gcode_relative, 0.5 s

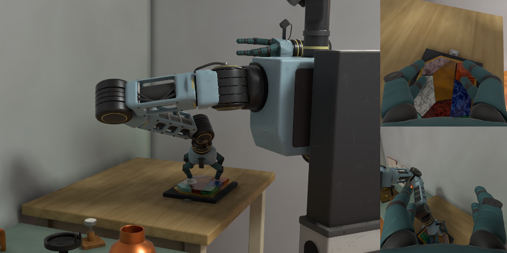R 334 32 427, 22 97 -7, 95 -20 23, 112, tips 19 -66 131, 19 66 131, -19 66 131, -19 -66 131. L 428 121 55, 60 -35 -72, -50 -86 0, 69, tips 19 43 131, 19 -43 131, -19 -43 131, -19 42 131. Base. Camera -1039 833 464, 90 -41 -16, -41 -91 1

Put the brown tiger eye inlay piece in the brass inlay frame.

T1 G91 G1 X-0.1 Y0.1 Z0.0
T2 G91 G1 X64.8 Y12.9 Z48.6 A0.0 B0.0 C0.0 S111.7
T2 M100 (thumb) 0.0 18.2 0.5
T2 M100 (index) 0.0 -17.1 0.1
T2 M100 (middle) 0.0 -19.1 -0.3
T2 M100 (ring) 0.0 17.8 0.1
